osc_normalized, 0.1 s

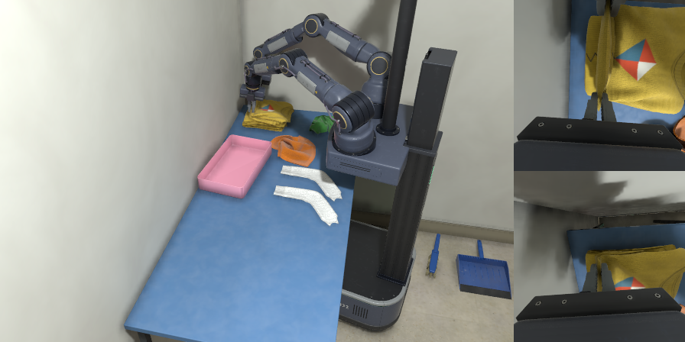R 666 -260 96, 10 8 -99, -96 -25 -12, 7. L 630 -123 95, 13 -7 -99, -96 -25 -11, 7. Base. Camera -275 1541 1159, 38 -70 -60, -89 -45 -3

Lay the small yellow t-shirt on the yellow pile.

[0.009, 0.005, -0.037, 0.006, -0.009, -0.001, 0.87, 0.010, 0.004, -0.038, 0.005, -0.008, -0.001, 0.92, 0.000, 0.000, 0.000]
